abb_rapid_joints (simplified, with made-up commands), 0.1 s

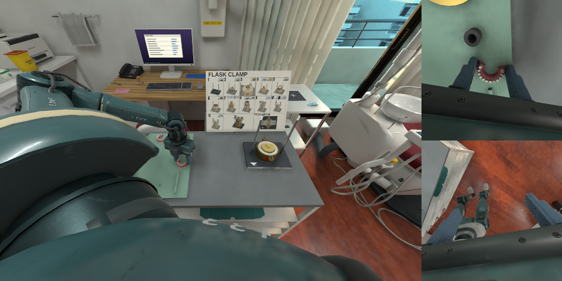R joints -14 134 41 95 -45 103 -148, 373 -303 476, 0 0 -100, 0 -100 0, 110. L joints 71 88 -103 116 -106 62 53, 308 417 21, 0 1 -100, 36 -93 -1, 50. Torso joints 495. Base. Head 42 45. Camera 90 55 545, 53 47 -71, 67 -74 0
T_ROB_R: MoveAbsJ [-14.1,133.9,41.2,94.6,-44.8,102.8,-148.2], v10, fine, tool0;
T_ROB_R: g_MoveTo 110.0;
T_ROB_L: MoveAbsJ [70.7,88.2,-102.7,116.0,-106.2,62.1,53.3], v10, fine, tool0;
T_ROB_L: g_MoveTo 49.8;
Set_torso [494.8];
Set_base [0.0,0.0,0.0];
Set_head [42.1,45.0];

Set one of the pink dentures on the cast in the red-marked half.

T_ROB_L: MoveAbsJ [71.2,88.8,-102.1,116.7,-105.7,63.2,53.1], v30, fine, tool0;
T_ROB_L: g_MoveTo 47.7;
Set_base [0.0,-0.1,0.0];
